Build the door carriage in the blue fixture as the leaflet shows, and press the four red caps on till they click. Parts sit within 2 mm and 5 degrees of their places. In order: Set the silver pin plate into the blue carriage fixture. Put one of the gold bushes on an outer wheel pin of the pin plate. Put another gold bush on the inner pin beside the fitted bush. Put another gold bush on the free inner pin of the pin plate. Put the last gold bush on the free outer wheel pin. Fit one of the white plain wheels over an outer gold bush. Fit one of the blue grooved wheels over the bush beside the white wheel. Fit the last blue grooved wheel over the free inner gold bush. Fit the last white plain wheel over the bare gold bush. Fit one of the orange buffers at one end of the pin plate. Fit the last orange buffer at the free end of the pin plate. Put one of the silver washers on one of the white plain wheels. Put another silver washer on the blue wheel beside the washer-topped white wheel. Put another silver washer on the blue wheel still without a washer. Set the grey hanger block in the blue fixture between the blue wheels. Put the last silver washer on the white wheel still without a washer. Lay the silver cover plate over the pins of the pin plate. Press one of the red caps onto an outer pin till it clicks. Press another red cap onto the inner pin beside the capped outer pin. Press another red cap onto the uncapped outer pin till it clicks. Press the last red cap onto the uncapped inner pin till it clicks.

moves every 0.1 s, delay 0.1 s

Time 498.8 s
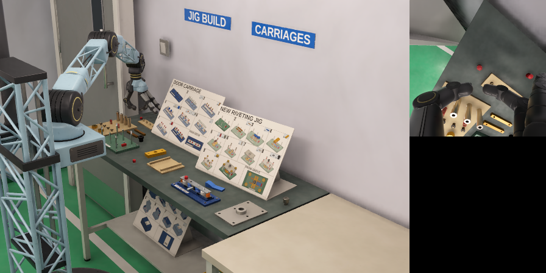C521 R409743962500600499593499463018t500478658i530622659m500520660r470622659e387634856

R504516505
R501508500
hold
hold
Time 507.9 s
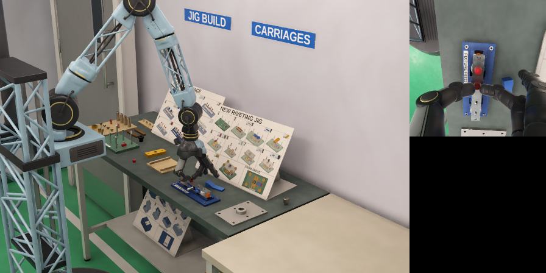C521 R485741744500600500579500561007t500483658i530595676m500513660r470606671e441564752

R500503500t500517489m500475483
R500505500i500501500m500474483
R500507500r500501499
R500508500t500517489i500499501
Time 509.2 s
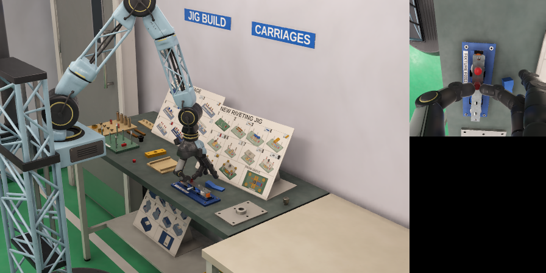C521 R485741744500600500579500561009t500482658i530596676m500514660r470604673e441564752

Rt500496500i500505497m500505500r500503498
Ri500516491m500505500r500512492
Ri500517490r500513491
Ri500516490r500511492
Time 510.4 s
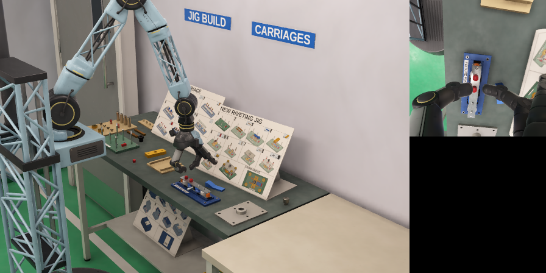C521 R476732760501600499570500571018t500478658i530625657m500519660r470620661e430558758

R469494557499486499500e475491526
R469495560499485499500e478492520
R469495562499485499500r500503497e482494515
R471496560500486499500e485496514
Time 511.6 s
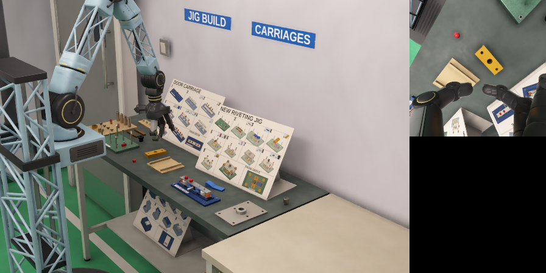C521 R443729837507600498516501599018t500478658i530625657m500519660r470617664e405557792

R475499565500487499500
R476499565501487499500r500505496
R477499565501487499500r500505496
R478500565500487499500r500505496
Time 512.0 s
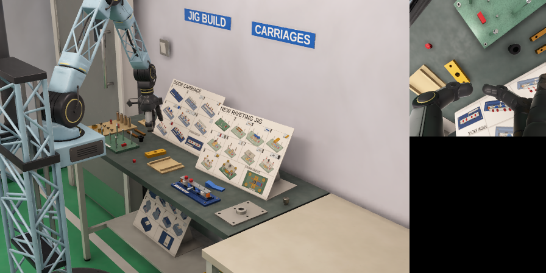C521 R433728865509600499497501600018t500478658i530625657m500519660r470622660e399563804

R479501566500487499500r500504496
R482502566500488499500
R484503566501489499500r500503497
R485504567501490499500
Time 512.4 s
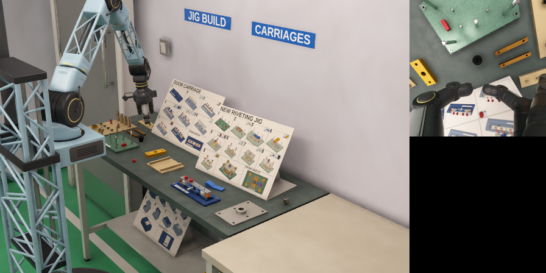C521 R425730893510599500480502598018t500478658i530625657m500519660r470622660e397572817

R487505568500491499500
R491506568500492499500r500504496
R495507568500492499500
R501509566501490500500
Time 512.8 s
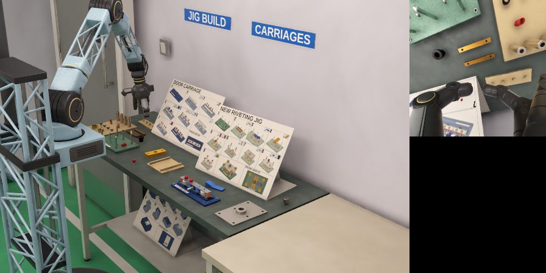C521 R422732918511599499470504595018t500478658i530625657m500519660r470622659e396588832

R508511565501489501500r500504496
R518513555501489501500
R524514543502488502500
R530513528503488502500
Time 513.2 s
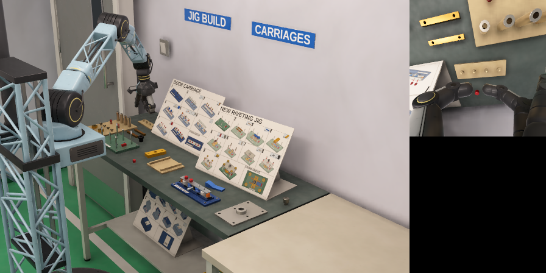C521 R429738944508600502452503588018t500478658i530625657m500519660r470622659e402609843

R536513516503488503500
R537515506502490503500
R532516501502492502500
R520515498502495501500
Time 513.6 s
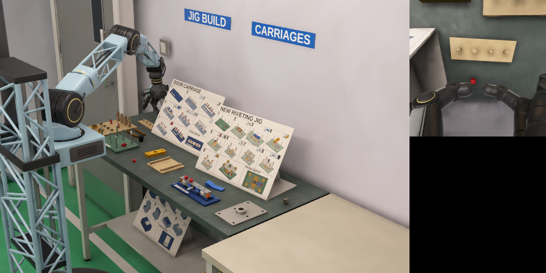C521 R441743946505600504441499581018t500478658i530625657m500519660r470622659e413621843

R508513498
R503509499
R501504500500500500500
hold
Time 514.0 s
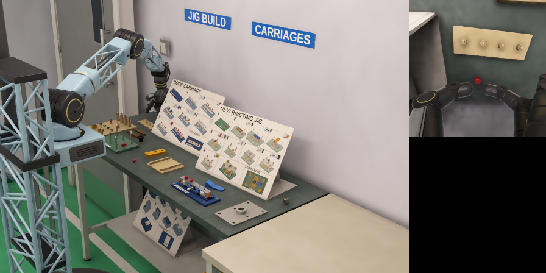C521 R443747946504600505440498580018t500478658i530625657m500519660r470622659e415623843

hold
R500501499
R500507500
R499512501
R499512502
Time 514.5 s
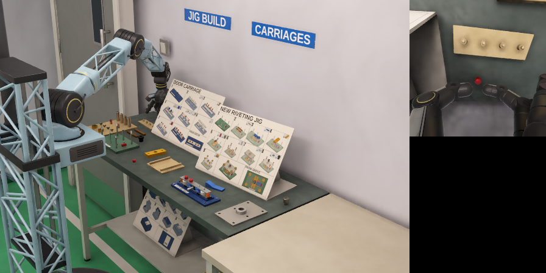C521 R444749946504600505440498580018t500478658i530625657m500519660r470622659e415625844

R500508501
hold
hold
hold
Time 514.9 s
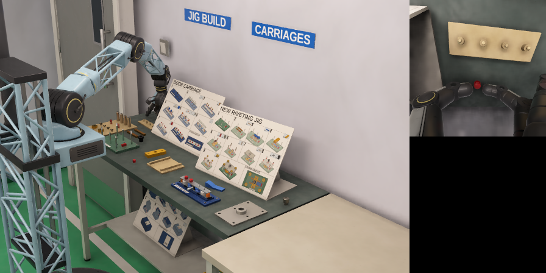C521 R443752946504600505440498580018t500478658i530625657m500519660r470622659e415627844

Rt500502500m500498500r500503497
Rt500505500m500495500
Rm500495500
Rt500504500m500495500
Rt500503500m500495500
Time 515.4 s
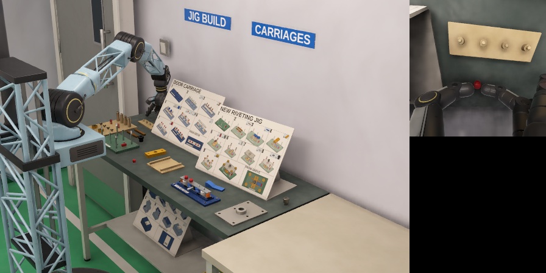C521 R443752946504600505440498580009t500482658i530625657m500515660r470621660e415627844

Rt500503500m500495500
Rt500500499m500498499
Rt500503498i500497502m500494496r500501499
Rt500505496i500493506m500490493r500497503
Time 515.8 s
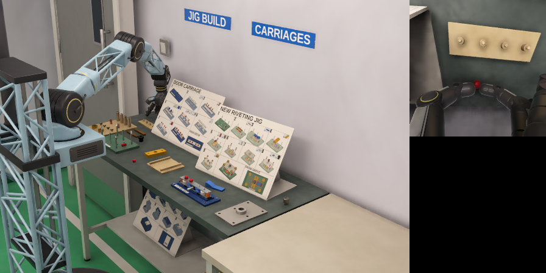C521 R443752946504600505440498580007t500483658i530622659m500513660r470620661e415627844

Rt500506496i500493506m500489493r500493505
Rt500507496i500492506m500488493r500492506
Ri500492506r500492506
Ri500492506r500492505
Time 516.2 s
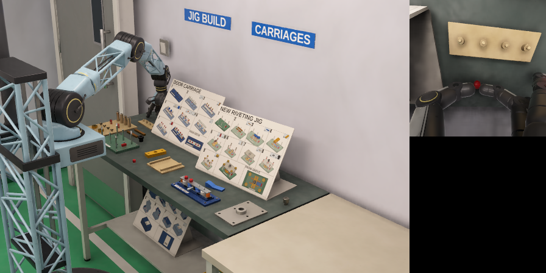C521 R443752946504600505440498580007t500483658i530614665m500513660r470612667e415627844

Ri500492505r500493504
Ri500492505
Ri500493504r500494503
R500494499t500508496i500492505m500488494r500493504
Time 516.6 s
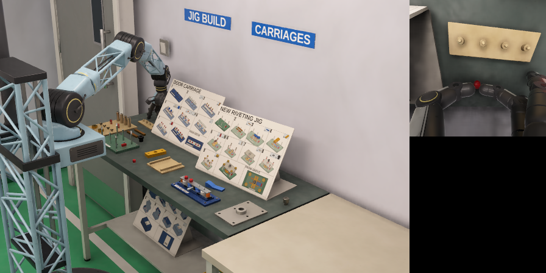C521 R443752946504600505440498580007t500483658i530607670m500513660r470604672e415627844

R500486499r500493504
R496479500
R490476501499499499500
R476474500498498498500
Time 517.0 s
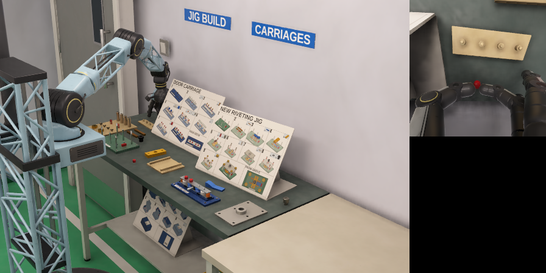C521 R442745946504600505439499580007t500483658i530600674m500513660r470598675e414621843

R463472496498497497500
R459473487498496496500
R466475475498495496500
R476479461498493497500
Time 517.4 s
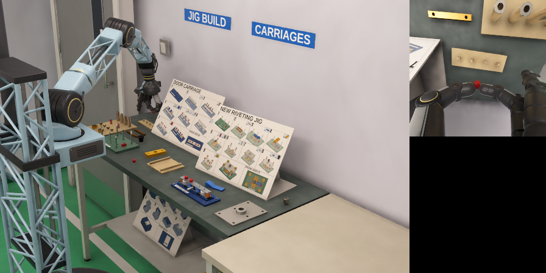C521 R425733939510599503434504575007t500483658i530600675m500513661r470598676e404606840

R486481448499491498500
R498485438499489499500
R509488433499488500500
R518493432499487501500
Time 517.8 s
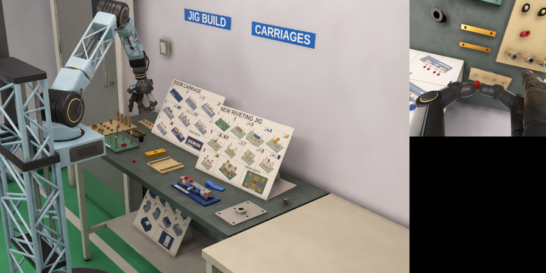C521 R425727917511599504424506565007t500483658i530600675m500513661r470598676e404584826

R522496432499487502500
R525498433499486502500
R526499434499486501500
R527499434499487501500
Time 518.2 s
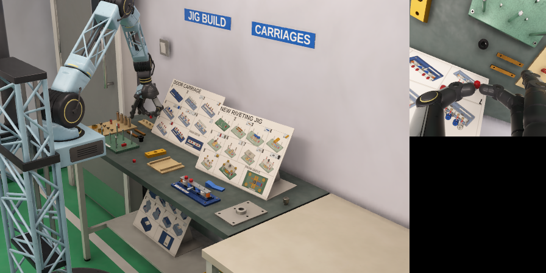C521 R435726885509599507412505546007t500483658i530600675m500513661r470598676e412571808

R526500434499487501500
R527500435499487501500
R526501437499487501500e517486461
R525501439498488501500e515488463
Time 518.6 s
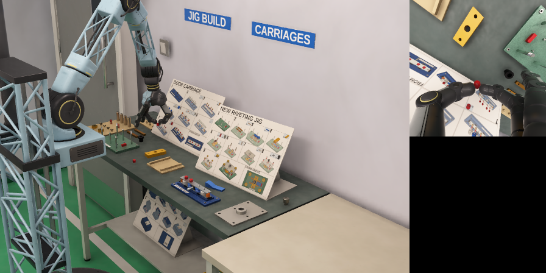C521 R446726858506600508404504528007t500483658i530600675m500513661r470598676e420564790

R524501442498488501500e516491463
R523502444499489501500e517493462
R523502446499489501500e517494462
R521502447499489501500
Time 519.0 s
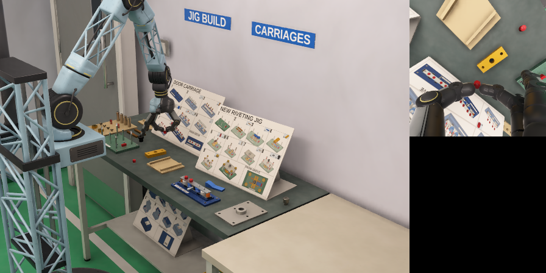C521 R454726838504600508401503514007t500483658i530600675m500513661r470598676e427560774

R521502448499490501500
R521502449499490501500
R521502450500490501500
R520502450500490500500
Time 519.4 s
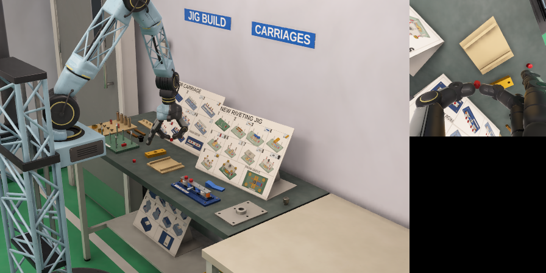C521 R464727814501600508400502497007t500483658i530600675m500513661r470598676e433559757

R520502449499490500500
R520502450499490500500
R520503449499490501500
R521503449499490501500
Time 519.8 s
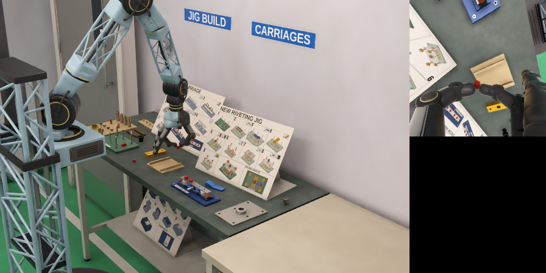C521 R471728795500600508401501483007t500483658i530600675m500513661r470598676e437560740

R521502447499490501500
R522503446499489500500
R522503443499488500500
R523504442499488501500
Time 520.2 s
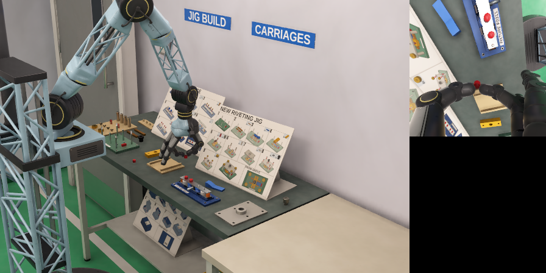C521 R481729769498600506406500465007t500483658i530600675m500513661r470598676e439563720

R524505439499488501500
R525505437499488500500
R521505445499489500500
R516505457499491500500e499513465
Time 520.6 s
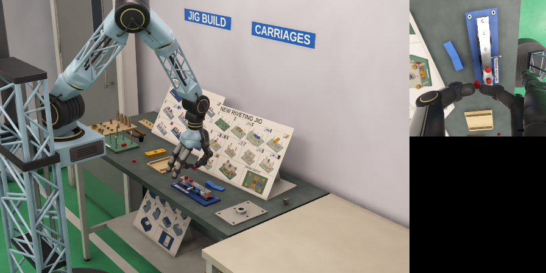C521 R490731747496600506413499451007t500483658i530600675m500513661r470598676e439568700

R514505466499493500500e500518459
R513505469499494500500e499525449
R512507468499494500500e498532442
R512510469500494500500e497539439
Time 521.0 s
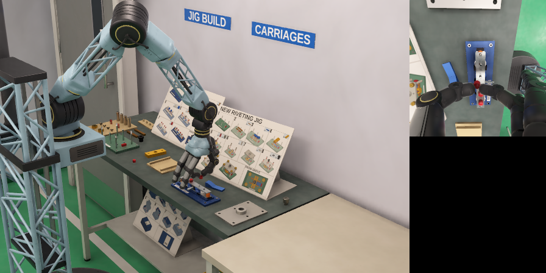C521 R495734733495600504418498442007t500483658i530600675m500513661r470598676e439579680

R509511478500496500500e499535454
R504512489e502524475
R500509499e503511491
hold
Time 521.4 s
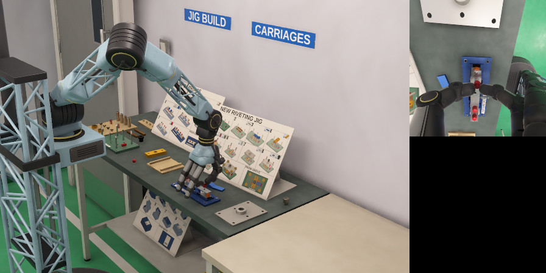C521 R497738727495600504421499439007t500483658i530600675m500513661r470598676e439590666

R500500500
hold
hold
R500500501
R499501503
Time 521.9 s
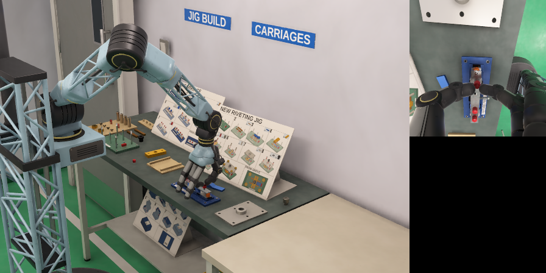C521 R497738727495600504421499439007t500483658i530600675m500513661r470598676e439590666

R499502504
R499504504
R500505502
R500505501
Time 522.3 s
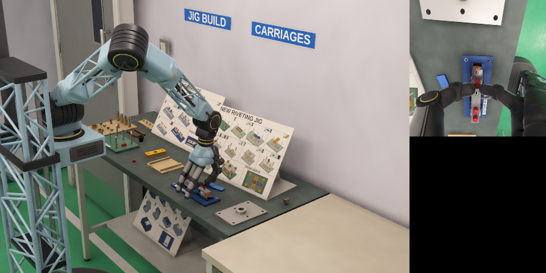C521 R497739729495600504421499439007t500483658i530600675m500513660r470598676e441590667

hold
hold
R500502500
R500504500t500512492i500501499m500482490r500500499
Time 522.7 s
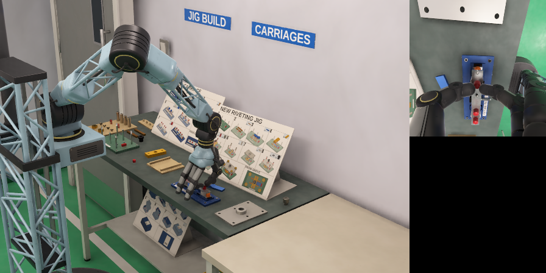C521 R497740729495600504421499439007t500483658i530600675m500513661r470598676e441591667

R500505500t500517489m500475484
R500507500t500517489i500500499m500474483r500499500
R500508500i500498501r500498501
R500509500500499500500i500496502
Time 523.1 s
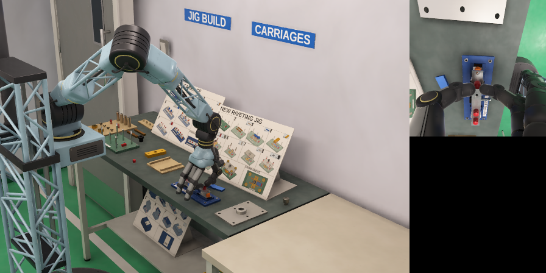C521 R497741729495600504421499439007t500483658i530600674m500513660r470597675e441591667

Rt500516490i500495502m500473482
R499509500500500500500
hold
hold
